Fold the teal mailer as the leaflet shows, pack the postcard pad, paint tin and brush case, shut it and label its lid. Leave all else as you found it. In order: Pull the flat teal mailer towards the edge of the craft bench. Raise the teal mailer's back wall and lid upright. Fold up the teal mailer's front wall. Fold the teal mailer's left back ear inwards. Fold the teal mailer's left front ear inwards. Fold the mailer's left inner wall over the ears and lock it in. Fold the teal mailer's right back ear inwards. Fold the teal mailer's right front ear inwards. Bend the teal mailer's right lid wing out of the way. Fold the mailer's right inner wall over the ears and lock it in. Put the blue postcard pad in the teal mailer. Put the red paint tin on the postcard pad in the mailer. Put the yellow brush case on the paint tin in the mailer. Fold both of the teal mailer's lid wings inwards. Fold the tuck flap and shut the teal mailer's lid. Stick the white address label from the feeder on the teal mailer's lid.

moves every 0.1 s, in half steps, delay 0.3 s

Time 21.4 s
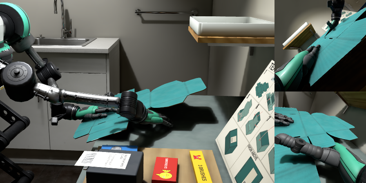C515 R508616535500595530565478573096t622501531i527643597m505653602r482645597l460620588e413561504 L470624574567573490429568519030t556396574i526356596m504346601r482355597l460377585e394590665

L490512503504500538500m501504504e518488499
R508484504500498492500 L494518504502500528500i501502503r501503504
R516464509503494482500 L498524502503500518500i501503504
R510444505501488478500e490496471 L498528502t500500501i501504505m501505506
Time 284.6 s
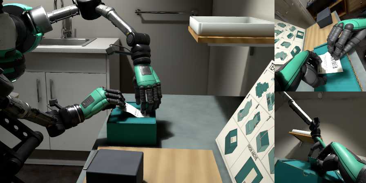C515 R485582522575536556544410498000t515542623i521553625m504554625r488550621l473554609e420545425 L502587527495599514470485594050t515486624i521422625m504421625r488420622l473418609e453507608

R500496500t500502499i500498499m500499499 L500504502m499500501
R498494500t500499500i500501500m500501500r500501500l500501500 L500506502
R496490500t500499500i500502500m500502500r500502500l500502500 Li500498501
R490490499t500499499i500503500m500503500r500503500l500503500
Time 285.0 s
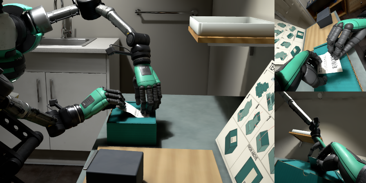C515 R485582522575536556544410498000t515542624i521553625m504553625r488550621l473554609e420546425 L502588527495599514470485594050t515486624i521422625m504421625r488420622l473418609e453507608

R478490499t501499499i500503500m500503500r500504500l500503500
R466494494t502497499i500506500m500506500r500508500l500507500 Li499497500
R457500479t503492500i500510501m500510501r500512500l499510500 Lm500498500
R458508462t504492500r500512500l500508500e444504471 Li499496500
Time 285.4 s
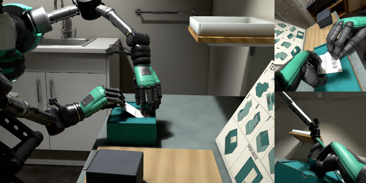C515 R484581522575536556544410498003t513537625i521555625m504555625r488552621l473556609e419545424 L502588527496599514470486594049t515486624i521422626m504422625r488420622l473418609e453507608

R467518450t503494499l499506500
R481526445t503496499i500502500l500503500
R493532450t501497499e457504483 L498506500
R498536460
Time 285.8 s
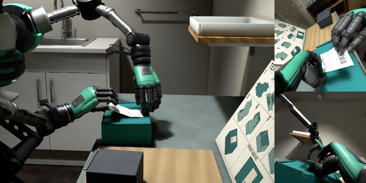C515 R476582517575536556544410498023t515527624i521565626m504565625r488565621l473566609e409545419 L502587527495599514470486594050t515486624i521421625m504420625r488420622l473418609e453507608

R508534470t497495501
R515528481t494489503
R515522489t490484505 Lm501501500
Rt488479506
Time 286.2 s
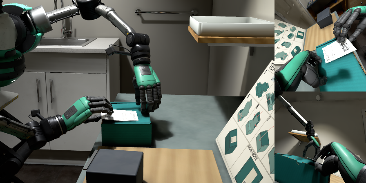C515 R474588508575535557544410498015t523536620i521566625m504566625r488567621l473569609e403546416 L502587527496599514469486594051t515486624i520420625m504420625r488420622l473418609e453507608

R510514495t486475506 Li501499500
Rt483472506
Rt481470505 Li502500500
Rt479469504 Li502500501
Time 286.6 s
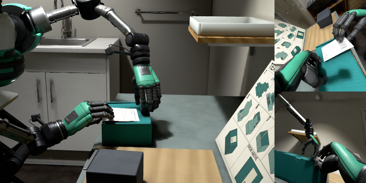C515 R475589507574535557544410498010t525541620i521566625m504566625r488567621l473569609e403546416 L502587527496599514469486594051t515486624i520419625m504421625r488420622l473418609e453507608

Rt477468503
R510518495496502500500t475467502 L502504498i501501501
R506510494t474466501 L502494498i501501500
R500502494t473465500 L502482500
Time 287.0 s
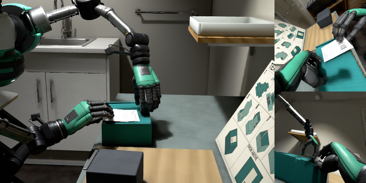C515 R475588507574534557544410497012t524539621i521566625m504566625r488567621l473569609e403546416 L501587527496599514469486594051t515486624i521419625m505421625r488420622l473418609e453507608

R498494494t477464499 L502470508i500501499
R496488496t482465499 L493466518502498500500i499500499
R498484500t487468499 L486472533500496500500i499500500
R500482504t492472499 L479482547500494500500
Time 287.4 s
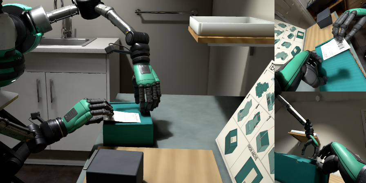C515 R474587507575534557543410498015t513535622i521566625m504566625r488567621l473569609e402545416 L502586528495599514470485594050t515486624i522421626m505421625r488420622l473418609e453506608

R509486519500500502500t496478499 L479492555500494502500
R516490537500498502500t500484500 L479496551500494502500
R519498549t504490501 L486500531
R521502553500498500500t507496502 L497500512
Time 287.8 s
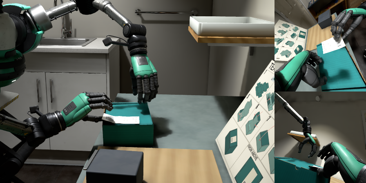C515 R474581507575535556543410498036t500515623i521566625m504566625r488567621l473569609e400544415 L498580536495599514466485593050t515486624i521421626m505421625r488420622l473418609e448501618

R519504545500498500500t510501502e551514525
R516504535t512505502
R509502519t511509501
Rt508511500 L498500500
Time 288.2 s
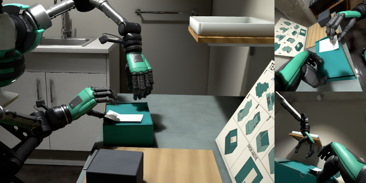C515 R477580516574535557544410499042t502509624i521566626m504566625r488567621l473569609e407546418 L496580541495599514465485592050t515486624i521421626m505421625r488420622l473418609e446500622

Rt506511499
Rt505510498
Rt503508498
Rt502506499
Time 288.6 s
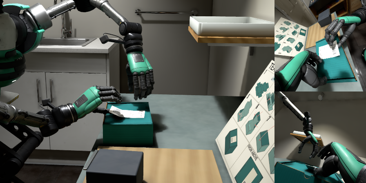C515 R480581520574535557544410499032t514519626i521566625m504566625r488567621l473569609e412548421 L496580541494599514465485592050t515486624i521421626m505421625r488420622l473418609e446500622

Rt501504499
R498498500 L500500502
Rt500502500
Rt499501500
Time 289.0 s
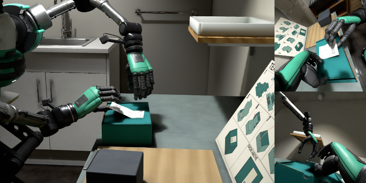C515 R480581520574535557544410499023t517528624i521566626m504566625r488567621l473569609e412548421 L496580541494599514465485592050t515486624i521421626m505421625r488420622l473418609e446500622

Rt499500500
Rt498499500
hold
Rt498499500
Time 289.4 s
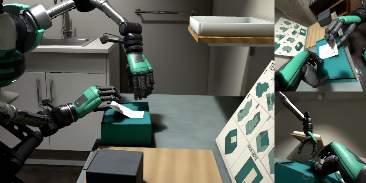C515 R480581520574535557544410499021t517530624i521566626m504566625r488567621l473569609e412548421 L496580542494599514465485592050t515486624i521421626m505421625r488420622l473418609e446500622

hold
Rt498499501
hold
Rt499499500
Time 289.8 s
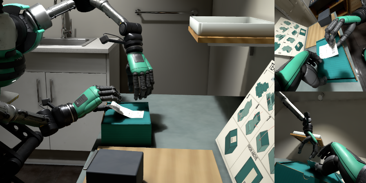C515 R480581520574535557544410499022t516529624i521566625m504566625r488567621l473569609e412548421 L496580542494599514465485592050t515486624i521421626m505421625r488420622l473418609e446500622

R500500500500498500500
R502500498500496500500
R502500496500492500500
R502500496500492500500
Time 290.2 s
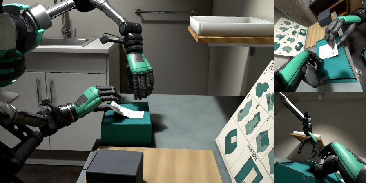C515 R480581520574535558544410499023t515527624i521566625m504566625r488567621l473569609e412547421 L496580542494599514465485592050t515486624i521421626m505421625r488420622l473418609e446500622

R502500496500492500500
R504500494500492500500
R502498496500494500500
hold
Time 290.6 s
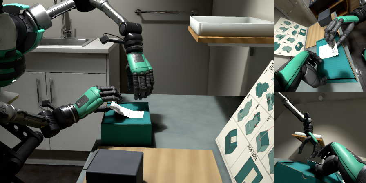C515 R480581520571535561544410502024t515527624i521566625m504566625r488567621l473569609e411546420 L496580542494599514465485592050t515486624i521421626m505421625r488420622l473418609e446500622

hold
hold
R500500500 L502500470
L503502440
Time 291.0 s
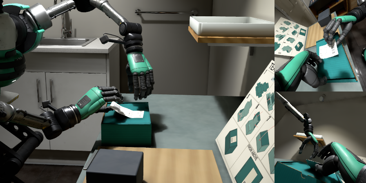C515 R480581519569536564544410503024t515527624i521566625m504566625r488567621l473569609e410545419 L496580542494599514465485592050t515486624i521421626m505421625r488420622l473418609e446500622

L502508428
L502514434500502500500
L501520456
L501524478500500498500
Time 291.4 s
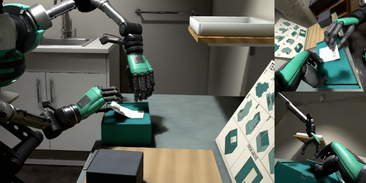C515 R480581519569536564544410503024t515527624i521566626m504566625r488567621l473569609e410546419 L497580534494599514465484592050t515486624i521421626m505421625r488420622l473418609e449500614

L502524494
L500522500
L500520502
L498518500
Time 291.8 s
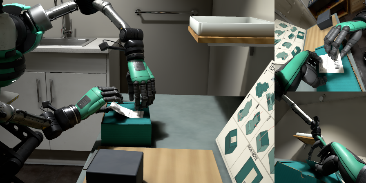C515 R480581519569535564544410503024t515527624i521566626m504566625r488567621l473569609e410546419 L497584526494599515465484592050t515486624i521421626m505421625r488420622l473418609e451502608

L498514502
Lm499499500
Li500497500
R500500500
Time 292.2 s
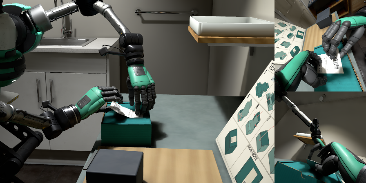C515 R480581519569535564543410503024t515527624i521566626m504566625r488567621l473569609e410545419 L497588525495599514465486593049t515486624i521423625m505422625r488420622l473418609e452504607

R494500500
R488500499 Li500496501m500498501
R484500499 Li501496501
R482500499
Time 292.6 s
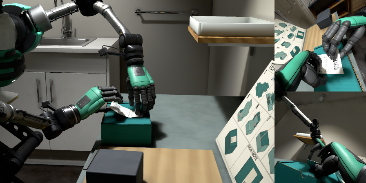C515 R480581519569535564544410503024t515527624i521566625m504566625r488567621l473569609e410546419 L497588525495599513465486593049t515486624i521423625m504421625r488420622l473418609e452504608

R478502499 Li501496501
R474502497 Li501495501
R472502494
R477502491 Lm500498501
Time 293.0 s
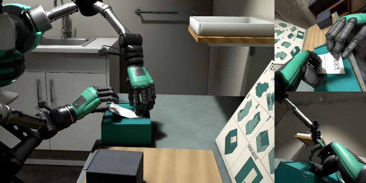C515 R476581519569535563543410503024t515527624i521566625m504566625r488567621l473569609e408546418 L497588525495599513465486593049t515486624i521422625m504421625r488420622l473418609e452504608

R486500493
Li500494500
hold
hold
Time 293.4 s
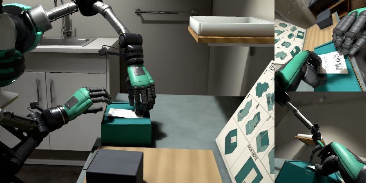C515 R470581518569535563544410503024t515527624i521566625m504566625r488567621l473569609e404545417 L497588525495599513465486593050t515486624i521422626m504421625r488420622l473418609e452504608

hold
hold
Li500493500
hold
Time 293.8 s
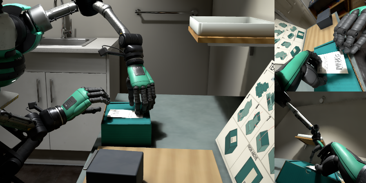C515 R470581518569535564544410503024t515527624i521566625m504566625r488567621l473569609e404545417 L497588525496599513465486593050t515486624i521422625m504421625r488420622l473418609e452504608

R504502500
hold
R502500498 L500512502
R500498494500498500500 Lt500497501i500499501m500502501r500503500l500504500
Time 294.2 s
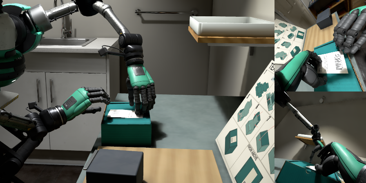C515 R470581518569535564543410503024t515527624i521566625m504566625r488567621l473569609e404545417 L497588525496599513465486593050t515486624i521421625m504421625r488420622l473418609e452504608

R500492470500492500500 L500506502t500492500i500507500m500508500r500505500l500506500
R497486446500484500500 L500500502t500496500i500501500m500501500r500505500
R498484432500482500500 L498494502t501485498i500509499m500504499r500505500l500505500
R498482430500482500500 L498488502t502474493i500515497m500506498r500505500l500505500
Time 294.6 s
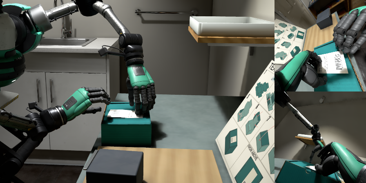C515 R470581517568535565543410504024t515527624i521566626m504566625r488567621l473569609e401544415 L497588525496599513465486593048t515484624i521421625m504421625r488422622l473420609e452504608

R498478424502482500500 L500484498498504500500t503466488i499520496m500511497
R501474416502482500500 L502488494494508498500t503473489i499517496m500511498r500503500
R503472412500482500500 L505496488488512497500t498518506i500494503m500500502
R503472412500482500500 L507502484484516497500
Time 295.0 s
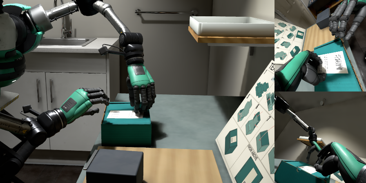C515 R470578504560536571543410509024t515527624i521566625m504566625r488567621l473569609e389538412 L497587525495599514465485593026t516469622i521430624m504427624r488427622l473426609e451503608

R501472412502484500500 L507506482482520495500
R501472420502486500500 L507508482482518495500
R499482450 L505514488488510497500
R499494484500496502500 L502518496
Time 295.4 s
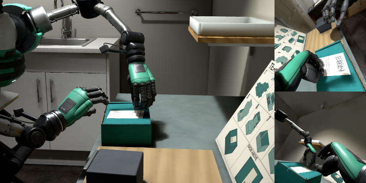C515 R470572484550536579541410515024t515527624i521566625m504566625r488567621l473569609e374533411 L498585522498600505475494597023t515470624i521433625m504432625r488430622l473428609e453509611

L500520500
L500518502
L498516502
L498514500500502500500
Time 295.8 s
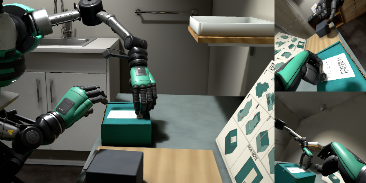C515 R470569475545536582541410517024t515527624i521566625m504566625r488567621l473569609e372532411 L499588520500600498481502598029t515475624i521431626m504431625r488430622l473428609e454514612

L500506500t501501500
L498498500
L492492502
R500498500 L482486503
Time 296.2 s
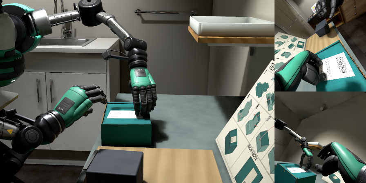C515 R469569475545536582541410517024t515527624i521566625m504566625r488567621l473569609e372532411 L499588520501600498482502598029t514475624i521431626m504431625r488430622l473428609e454514612

L462488502
L450496501
L464508502
L486516501
